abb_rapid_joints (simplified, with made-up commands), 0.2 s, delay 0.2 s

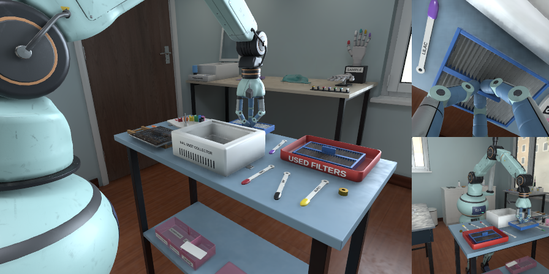R joints -3 44 74 -1 51 -89, 582 32 64, 0 0 -100, -4 100 0, 2, tips 0 -9 146, 8 4 146, -8 4 146. Torso joints 212. Base. Camera -109 -447 311, 66 67 -33, 70 -71 -4
MoveAbsJ [-2.9,44.4,74.4,-0.5,51.3,-89.1], v10, fine, tool0;
g_MoveTo 1.9;
Set_thumb [0.0,-8.9,145.7];
Set_index [7.9,4.1,145.9];
Set_middle [-8.1,4.2,145.8];
Set_torso [212.5];
Set_base [0.0,0.0,0.0];

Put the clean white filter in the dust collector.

MoveAbsJ [-2.9,35.7,78.4,-0.7,55.8,-88.8], v200, fine, tool0;
g_MoveTo 16.5;
Set_thumb [0.0,9.9,134.1];
Set_index [-16.9,-10.0,126.1];
Set_middle [16.8,-10.0,126.0];
